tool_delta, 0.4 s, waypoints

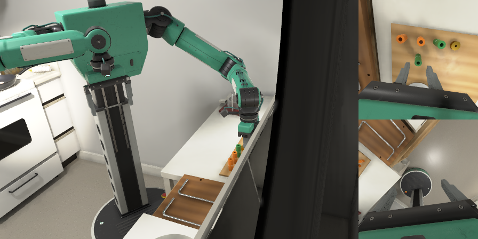R -251 354 878, 0 100 0, -88 0 -48, 110. L 203 631 1005, 0 100 1, 50 -1 87, 40. Base. Camera 724, -5 43 90, 99 11 0

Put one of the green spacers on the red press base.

R500500500 L503500535500500500500 B500500500
